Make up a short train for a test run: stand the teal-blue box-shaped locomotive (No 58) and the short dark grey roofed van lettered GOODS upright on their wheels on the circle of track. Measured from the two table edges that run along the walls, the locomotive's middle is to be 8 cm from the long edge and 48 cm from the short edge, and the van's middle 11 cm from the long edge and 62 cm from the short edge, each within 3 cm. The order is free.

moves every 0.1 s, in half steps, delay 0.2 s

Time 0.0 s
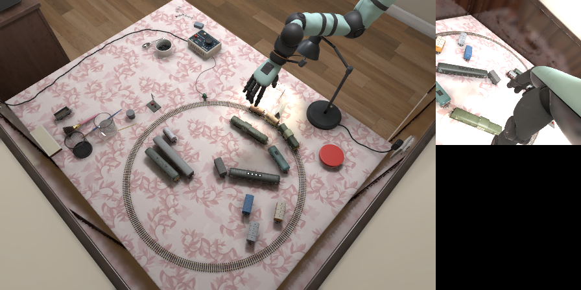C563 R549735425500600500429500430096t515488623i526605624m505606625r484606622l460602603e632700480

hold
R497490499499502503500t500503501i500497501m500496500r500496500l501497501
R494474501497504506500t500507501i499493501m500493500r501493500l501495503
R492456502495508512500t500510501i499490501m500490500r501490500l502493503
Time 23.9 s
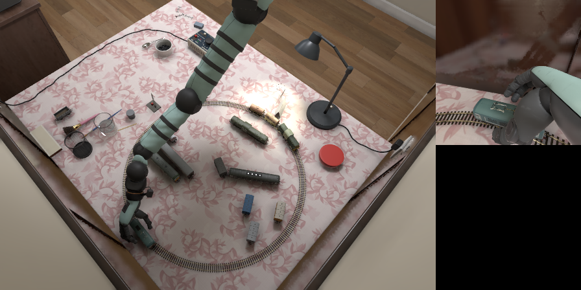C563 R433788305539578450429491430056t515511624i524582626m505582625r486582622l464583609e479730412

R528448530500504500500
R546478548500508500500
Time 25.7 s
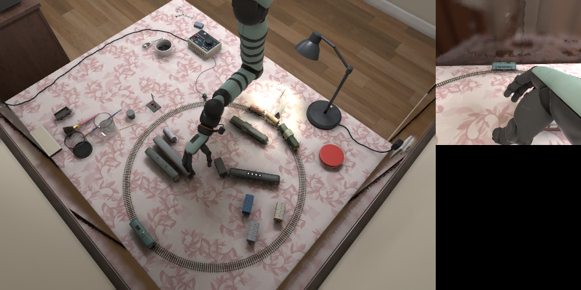C563 R491774368519580443411490456056t515511624i524582626m505582625r486582622l464583609e543755485

R532500537501506502500
R528500533500506500500
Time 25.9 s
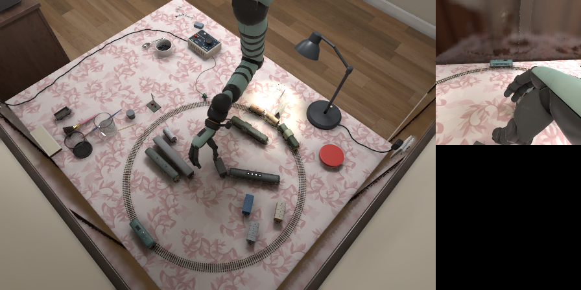C563 R496774373518580442410490458056t515511624i524582626m505582625r486582622l464583609e540753493

R526502529500504500500
R525502527501504502500
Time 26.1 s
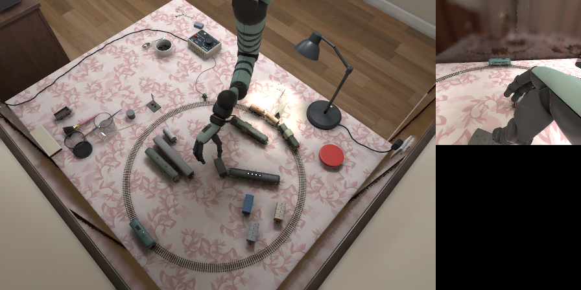C563 R499774377516580442409490460056t515511624i524582626m505582625r486582622l464583609e533751498

R517502518
R506502506502502499500
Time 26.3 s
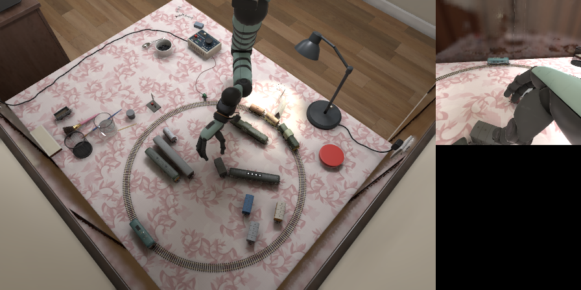C563 R502774381515580441408489462056t515511624i524582626m505582625r486582622l464583609e524750500

hold
hold
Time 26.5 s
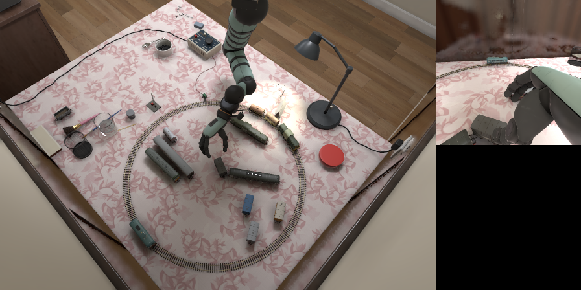C563 R503774382515580442408489462056t515511624i524582626m505582625r486582622l464583609e521750500

R501502497
R508514482
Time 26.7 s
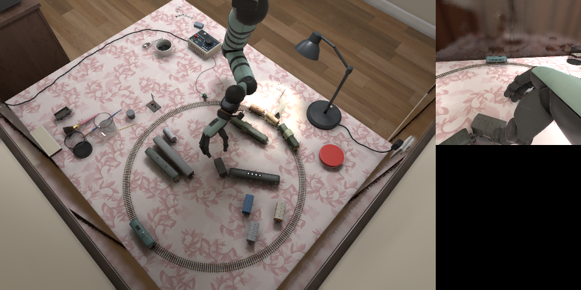C563 R503774382515580442408490463056t515511624i524582626m505582625r486582622l464583609e521750499

R515528466
R516542463
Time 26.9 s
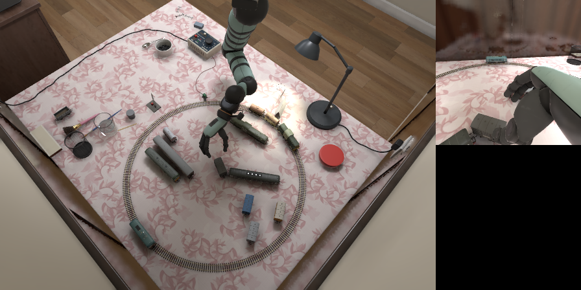C563 R504775382515580442408490463056t515511624i524582626m505582625r486582622l464583609e521751498

R511550471
R508550482
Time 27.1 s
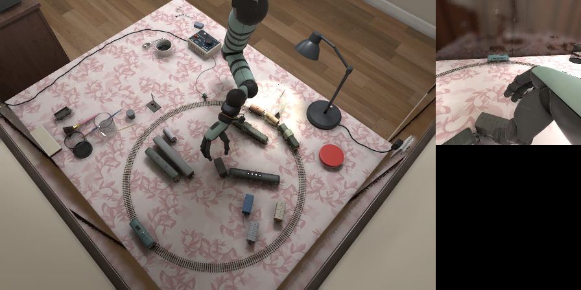C563 R506779377515580442408490463056t515511624i524582626m505582625r486582622l464583609e521753494

R506544487
R503534494
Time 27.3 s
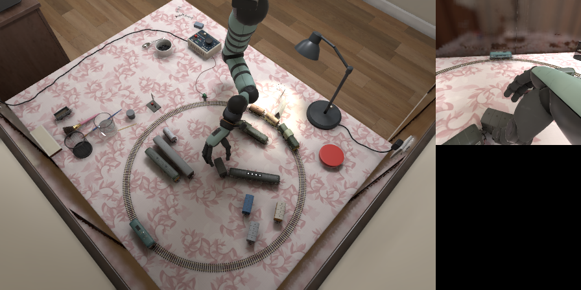C563 R507785375515580442408490463056t515511624i524582626m505582625r486582622l464583609e521753493

R501524495
R501514497
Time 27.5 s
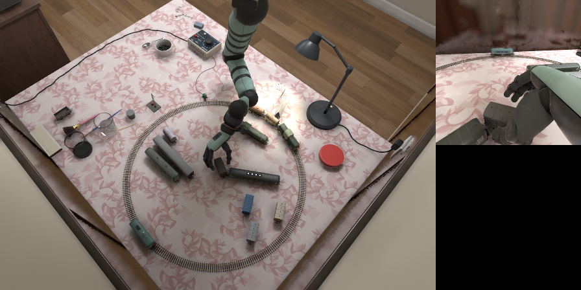C563 R507789374515580442408490463056t515511624i524582626m505582625r486582622l464583609e522753493

hold
hold
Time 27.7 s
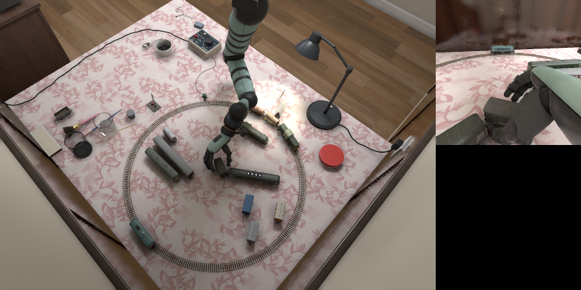C563 R507791373515580442408490463056t515511624i524582626m505582625r486582622l464583609e522754493

hold
Rt500503500i500499500m500498500r500498500l500498500
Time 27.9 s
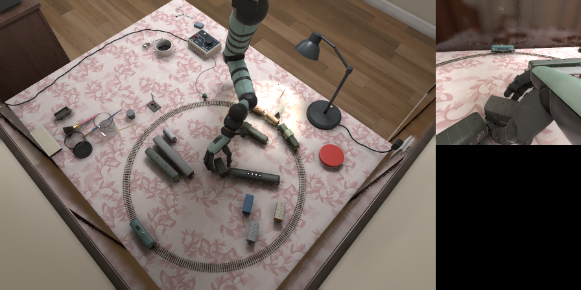C563 R507792373515580442408490463056t515511624i524582626m505582625r486582622l464583609e522753493

Rt500506500i500495500m500495500r500495500l501495500
Rt500509500i499492500m500492500r501492500l502492500
Rt500511500i499490500m500490500r501490500l502490500
Rt500511500i499489499m500489500r501489500l502490500
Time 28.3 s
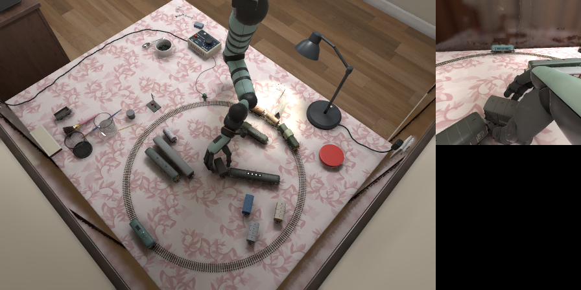C563 R507792373515580442408490463049t515515624i523579626m505579625r486579622l465579609e522753493

Rt500510500i499493499m500493500r500494500l501495500
Rt500503500i499494500m500495500r500495500l501495500
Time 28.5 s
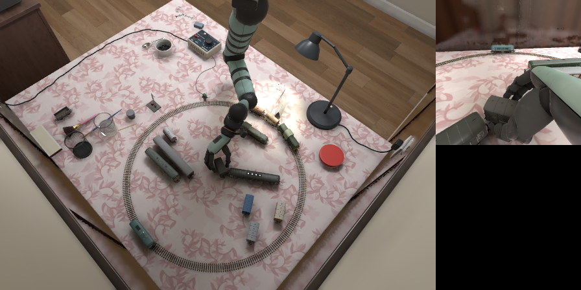C563 R507792373515580442408490463036t515521625i523573626m505572625r487573622l467573609e522753493

Rt500501499i500498500m500500499r500495500l501495500
Rt501507498i500496499m500498499
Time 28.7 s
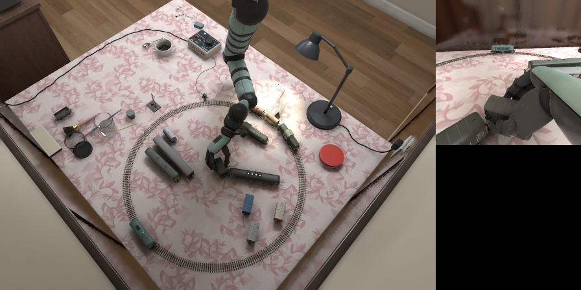C563 R507792373515580442408490463029t515525625i522569625m505568625r487568622l467569609e522753493

Rt501515496i500494498m500498499
R500498500t501517496i499493498m500497499r500497499
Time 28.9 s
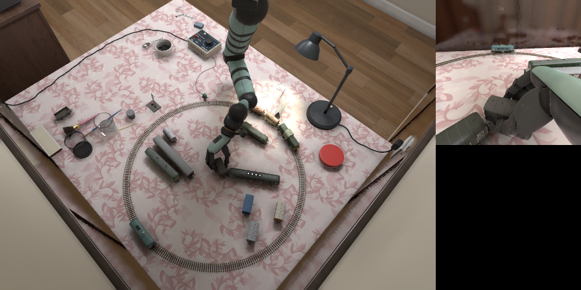C563 R507792373515580442408490463029t515523625i522568626m505568625r488566622l468566609e522753493

R500488500i499492498m500496499l500499500
R500476500r500496499
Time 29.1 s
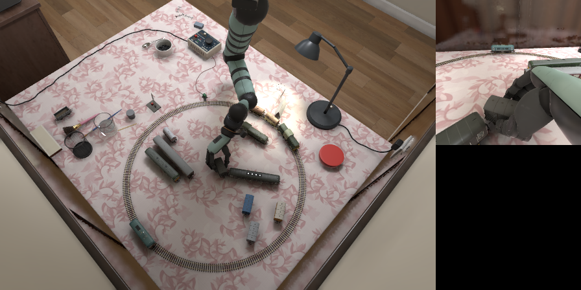C563 R507792373515580442408490463028t515525624i522568625m505567625r488566622l468564609e522753493

R501462497r500497499l500499500
R499450498
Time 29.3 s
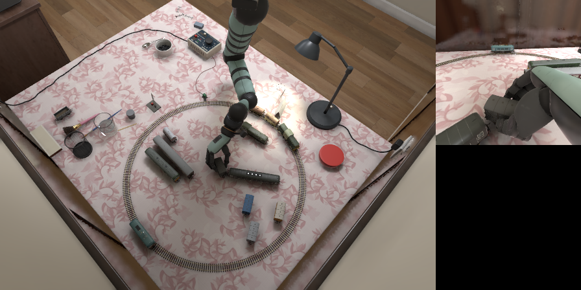C563 R507790373515580442408490463027t515525624i522568625m505567625r488565622l468564609e522754493

R494438497
R485436495
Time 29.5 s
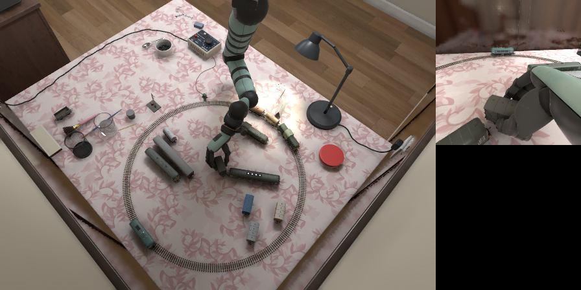C563 R507785373515580442408490463027t515525624i522568625m505567625r488565622l468564609e521754491

R468456484
R449480476
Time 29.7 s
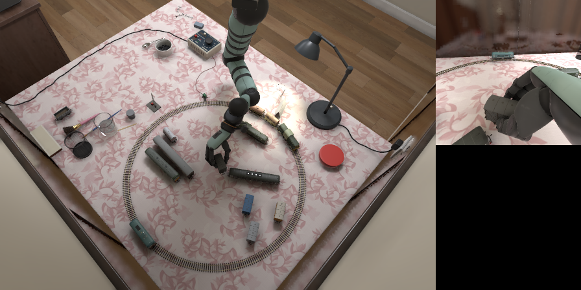C563 R506778373515580442408490463027t515525624i522568625m505567625r488565622l469563609e523755488

R441492476
R440496475
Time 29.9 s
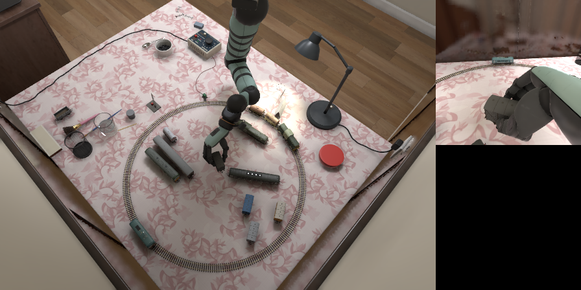C563 R502774371515580442408490463027t515525624i522568625m505567625r488565622l469563609e528756486

R437498474
R434500473
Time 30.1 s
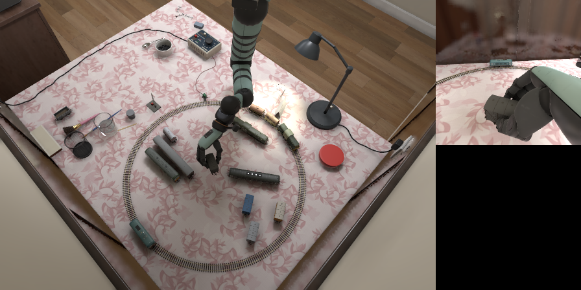C563 R495773368515580442408490463027t515525624i522568625m505567625r488565622l469563609e534757483

R425500469
R412500463
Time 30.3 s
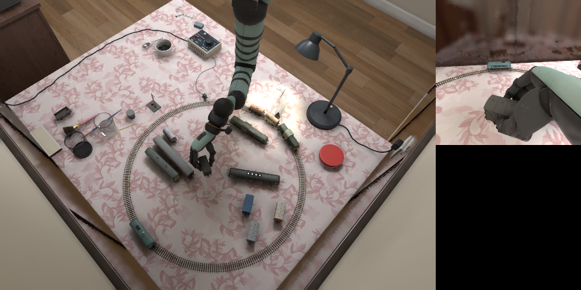C563 R488773365515580442408490463027t515525624i522568625m505567625r488565622l469563609e537758478

R404500460
R402500461
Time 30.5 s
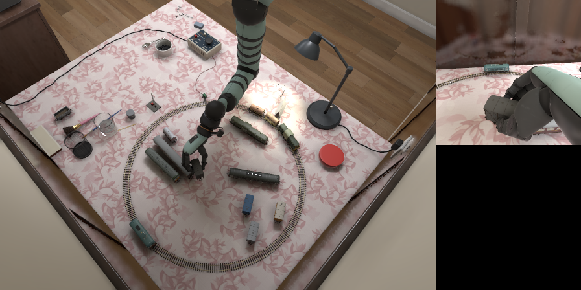C563 R480773361515580442408490463027t515525624i522568625m505567625r488565622l469563609e537759469

R402498461
R401498460
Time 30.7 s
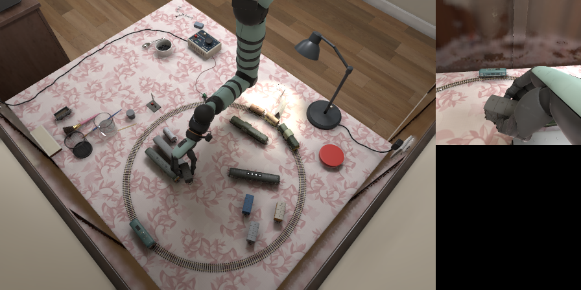C563 R469774357515580442408490463027t515525624i522568625m505567625r488565622l469563609e531760460

R401498460
R401498460
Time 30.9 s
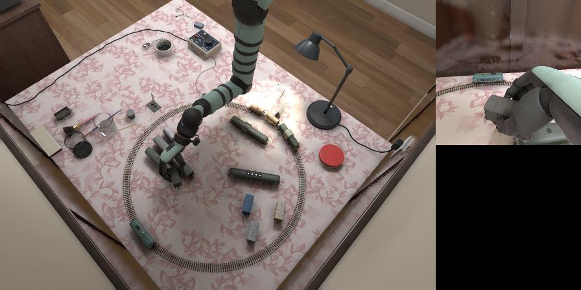C563 R458773353515580442408490463027t515525624i522568625m505567625r488565622l469563609e523760453

R401498460
R401498460
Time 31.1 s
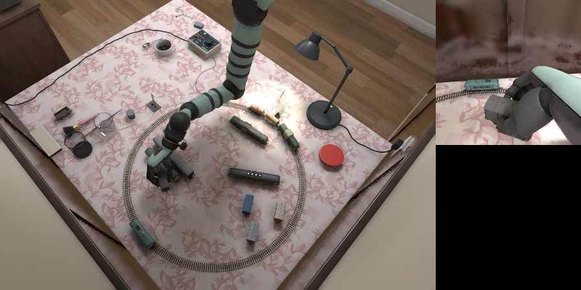C563 R447773348515580442408490463027t515525624i522568625m505567625r488565622l469563609e514758446

R404500460
R405502462
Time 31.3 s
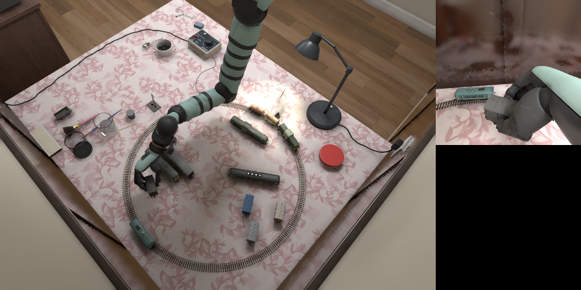C563 R436773344515580442408490463027t515525624i522568625m505567625r488565622l469563609e506755440

R422518468
R446540478
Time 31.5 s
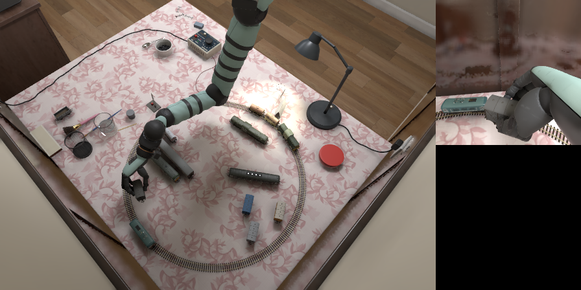C563 R425773339515580442408490462027t515525624i522568625m505567625r488565622l469563609e497751435

R475556489
R492556498
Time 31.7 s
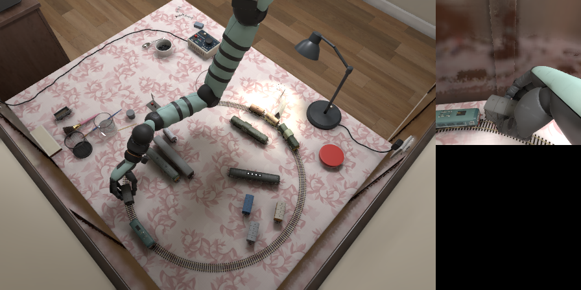C563 R417776336515580442408490462027t515525624i522568625m505567625r488565622l469563609e492748432

R501548502
R503536501
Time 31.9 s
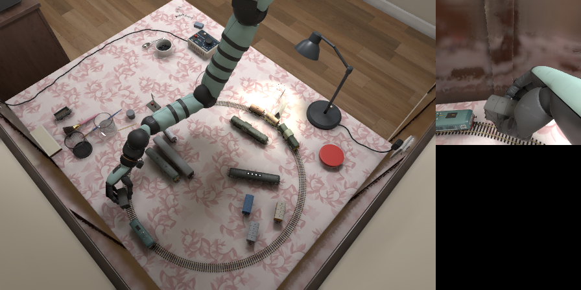C563 R414782335515580442408490462027t515525624i522568625m505567625r488565622l469563609e492748432

R502520499
R500508500
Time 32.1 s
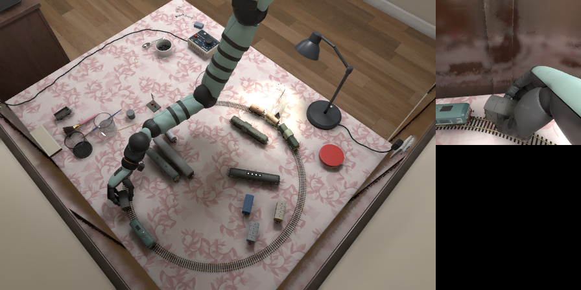C563 R415787335515580442408490463027t515525624i522568625m505567625r488565622l469563609e492748432

hold
hold
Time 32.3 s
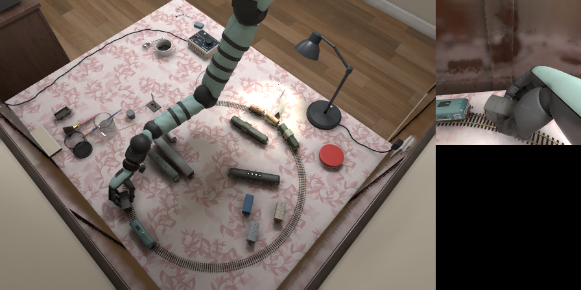C563 R415789335515580442408490463027t515525624i522568625m505567625r488565622l469563609e492748432

R499500498500498504500
R496502498498496508500
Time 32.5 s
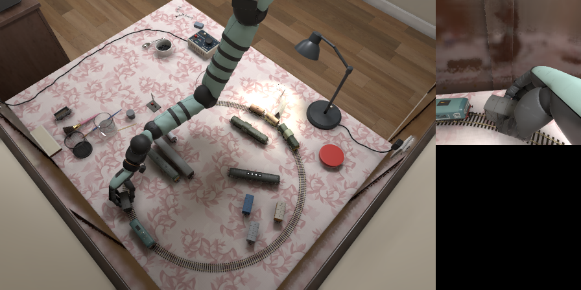C563 R415789335515580442408490463027t515525624i522568625m505567625r488565622l469563609e492748432

R500504500497496511500
R504504502497498511500
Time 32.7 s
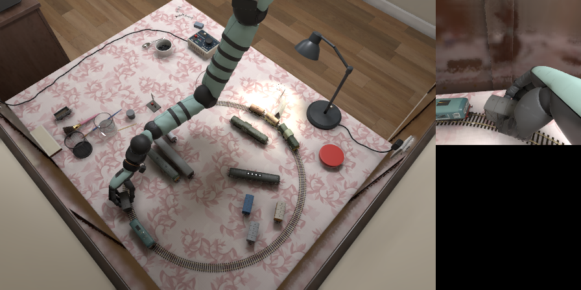C563 R414789335514580442408488462027t515525624i522568625m505567625r488565622l469563609e492748432

R508504502496500509500
R505504501497500506500
